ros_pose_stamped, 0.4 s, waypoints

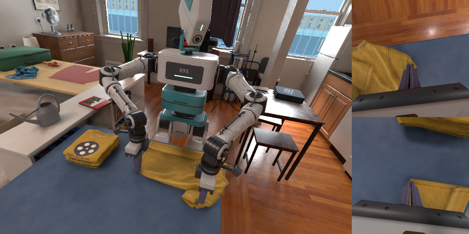R 536 -90 820, 2 0 -100, -100 -1 -2, 4. L 611 214 835, 3 0 -100, 100 1 3, 2. Base. Camera 1049 172 1442, -84 -18 -51, -26 96 9
right_pose: {position: {x: 0.5360, y: -0.0898, z: 0.8203}, orientation: {x: -0.711, y: 0.703, z: -0.009, w: 0.007}}
right_gripper: {position: 0.0038}
left_pose: {position: {x: 0.6110, y: 0.2144, z: 0.8347}, orientation: {x: 0.703, y: 0.711, z: 0.009, w: 0.009}}
left_gripper: {position: 0.0018}
base: {forward: 0.0000, left: 0.0000, turn_left: 0.000}

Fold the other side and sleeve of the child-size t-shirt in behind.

right_pose: {position: {x: 0.5254, y: -0.0908, z: 0.8348}, orientation: {x: -0.710, y: 0.702, z: -0.044, w: 0.042}}
right_gripper: {position: 0.0013}
left_pose: {position: {x: 0.5819, y: 0.2140, z: 0.8783}, orientation: {x: 0.702, y: 0.710, z: 0.045, w: 0.041}}
left_gripper: {position: 0.0000}
